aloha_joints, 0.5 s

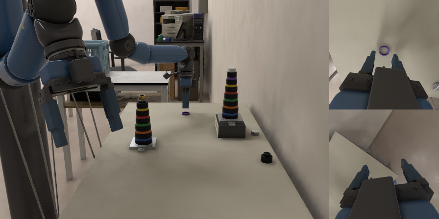R joints 30 -8 132 0 -100 0, 395 -398 277, 36 -21 -91, -50 -87 0, 94. L joints 56 9 76 0 -84 -42, 306 551 51, 0 0 -100, 23 -97 0, 49. Torso joints 831. Base. Camera 689 -862 480, -31 90 -30, 95 32 -1
[0.976, 0.153, 1.319, -0.002, -1.472, -0.740, 0.52, 0.526, -0.135, 2.309, 0.001, -1.739, -0.004, 1.00, 0.831, 0.000, 0.000, 0.000]

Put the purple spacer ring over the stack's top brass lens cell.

[0.975, 0.171, 1.224, -0.003, -1.394, -0.739, 0.52, 0.526, -0.135, 2.309, 0.001, -1.739, -0.004, 1.00, 0.831, 0.000, 0.000, -0.001]
